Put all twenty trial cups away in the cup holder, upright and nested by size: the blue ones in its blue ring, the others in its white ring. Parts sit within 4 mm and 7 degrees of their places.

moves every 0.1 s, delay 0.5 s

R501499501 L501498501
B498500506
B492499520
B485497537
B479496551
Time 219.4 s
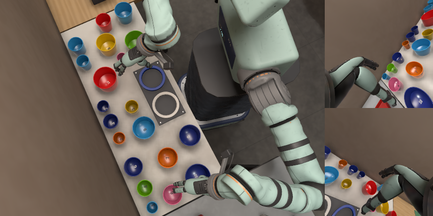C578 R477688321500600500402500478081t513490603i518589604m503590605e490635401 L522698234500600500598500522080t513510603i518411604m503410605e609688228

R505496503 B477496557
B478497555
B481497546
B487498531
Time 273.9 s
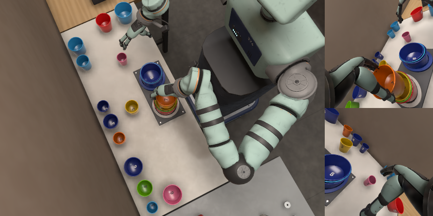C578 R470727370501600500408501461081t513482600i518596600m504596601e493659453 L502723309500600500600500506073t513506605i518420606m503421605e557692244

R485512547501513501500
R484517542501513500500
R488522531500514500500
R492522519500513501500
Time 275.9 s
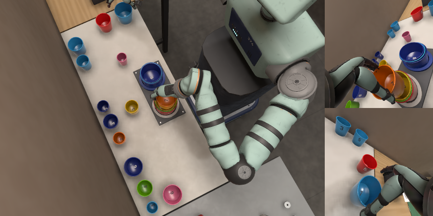C578 R453743416500600500401500512081t513482600i518596600m504596601e510664471 L502723309500600500600500506073t512507604i518421606m503421605e557693244

R501506500t500503502m500494501 L501532500t500497501i500501500
Rt500503502m500495501 L502531499m500501500
Rt500504502i500496501m500495501 L502523499t500498501i500501500
R502498500t500505501i500494500m500494500 L502515499t500497501
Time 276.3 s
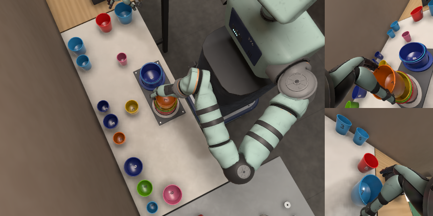C578 R453745416500600500401500512081t513486601i518593603m504594604e509664470 L502724309501600500600499506073t512507604i518421606m503421605e557693244

Rt500504501i500494500 L501508499t500495501
Rt500505501i500496500m500496500 Lt500491502i500504501m501503500
Rt500500501i500501500m500495500 L501499500
Rm500495500 Lt499494501
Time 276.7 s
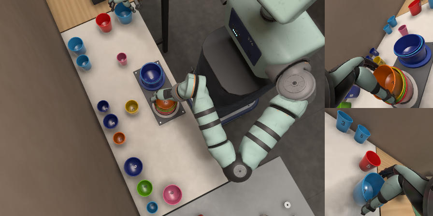C578 R453748416500600500401500512081t513489603i518586605m504587605e508665469 L501737309502600501600498506075t513508604i518420605m503420605e559702245

Rt500501501i500497501m500499500 Lt499496501m500503500
Rt500507502i500494501 Lt500498501i500502500m500502500
Rt500512503i500491501m500499500 Lt500499500i500501500m500501500
R502495499t500512503m500497500 L501498500t501500500i500499500m500499500
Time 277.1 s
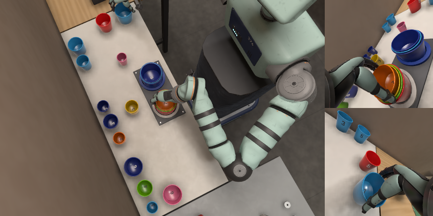C578 R453748416500600500401500512077t513492604i518581605m504581605e508665469 L501740309501600501600499506074t513507604i518420605m503420605e560706245

R503485496i499492500m500496500 Li500498500m500498500
R505477489500498500500 Lt500501500i500497500m500497500
R512476475500492500500 L502498499t500502499i500497500m500497500
R517478462500487500500 L502497499t500506497i500492498m500491499
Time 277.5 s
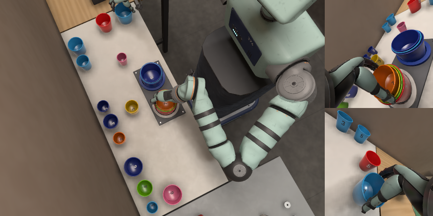C578 R453748416500600500401500512075t513492604i518580606m504580605e508665469 L501740309501600501600499506075t513508604i518420605m503420605e560706245

R517479455500485500500e484495486 L502496499t500507497i500491497m500489498
R515481453500485500500e479492481 L501492500t500504498
R514481453500485500500 L501482500
R515482453499485500500 L499472495
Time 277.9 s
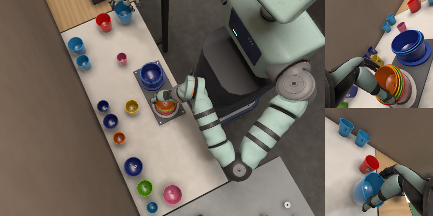C578 R455742412500600500400500509074t513494604i518579605m504580605e509664470 L501740309501600501600499506078t513509604i518417605m503418605e560706245

R517482453499484500500 L493470481500503501500
R519482455500484500500 L486474467500505501500
R523482455500485500500 L481484456500506500500e520500488
R525482456499485500500 L478492451500506500500
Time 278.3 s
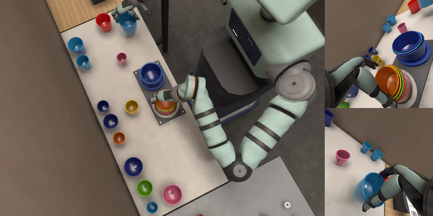C578 R461734393500600501401500486073t513494604i518579605m504580605e503662465 L501738309501600501600499506080t513514601i518408603m503407603e560705245

R527485457499485499500 L478497449500506501500
R528490458499485499500 L478501450499506501500
R526496457499485500500e484494460 L478506451499506501500
R522501459500485500500e486496458 L478510451499506501500
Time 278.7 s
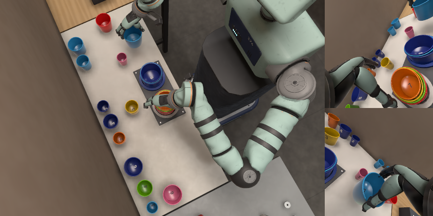C578 R470726370499600501408500461073t513494605i518579605m504580605e492657450 L495726297501600501600499500080t513514601i518408602m503407603e565698240

R518503465500485500500 L478511451499506501500
R513502475499487500500 L479513453499506501500
R506500488499493500500 L479517456499506501500
L482522462499506501500
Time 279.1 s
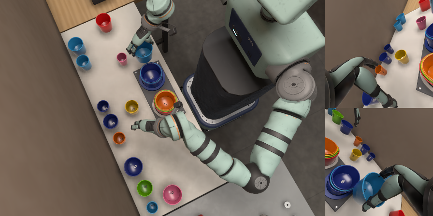C578 R481722351500600500419500441073t513494605i517579605m504580605e484654434 L485727274501600501600499490080t513514601i518408602m503407603e571700237

L487525473499506501500
R501499502499500499500t499509502i500492501 L492522484499505501500
L497512494
L500503500499501500500
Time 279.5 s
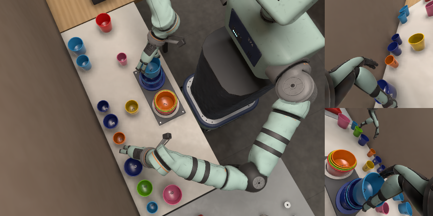C578 R487723339499600501431500428073t513494605i517579605m504580605e481654424 L476733255501600501598499482080t513514601i518408602m503407603e570702238

hold
hold
hold
hold
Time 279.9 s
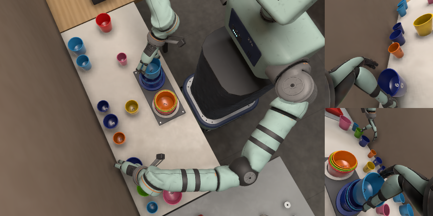C578 R487723339500600500431500427073t512493604i518579605m504580605e481654424 L470743244500600501597500474080t513514601i518408602m503407603e565707242

R500499502 L501498502
hold
hold
L501498501
hold
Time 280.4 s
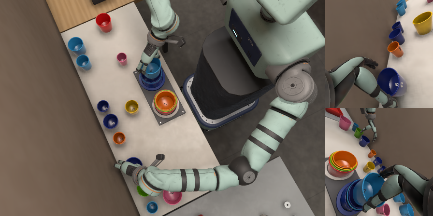C578 R487723339500600500431500427073t512493604i518579605m504579605e481654424 L470743244500600500596500473080t513514601i518408602m503407603e564707243

Rt501508502i500493501 Li500501500m500501500
R501500499501500500500t501504501i500497500m500499500 L501504501t500496502i500505502m500505502
R501503498t500499500i500501500m500501500 L501512502i500504502
R501514498501499500500t499500500i499500500m500501500 L501513501
R501529499i500499500m500499500 L500508501t500497501i500502501m500504500
R501532500t501500500i500499500m500502500 L500503501t500497501i500502501m500506500
